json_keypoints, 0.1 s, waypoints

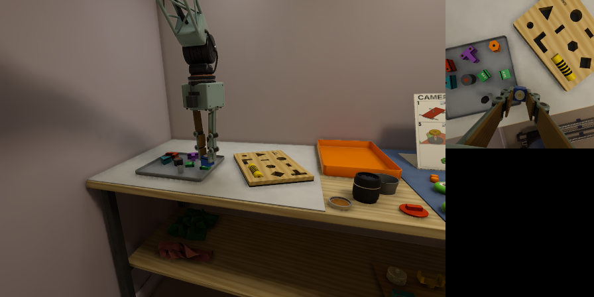R 1011 67 87, 1 0 -100, -37 -93 0, 33. Base. Camera 323 -232 327, 91 31 -29, 32 -95 -4
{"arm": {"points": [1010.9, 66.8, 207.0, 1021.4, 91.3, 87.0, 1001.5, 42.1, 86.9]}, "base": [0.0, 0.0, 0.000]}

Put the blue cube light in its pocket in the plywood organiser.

{"arm": {"points": [1022.6, -7.3, 213.9, 1031.9, 15.3, 94.0, 1013.4, -28.7, 93.8]}, "base": [0.0, 0.2, 0.000]}
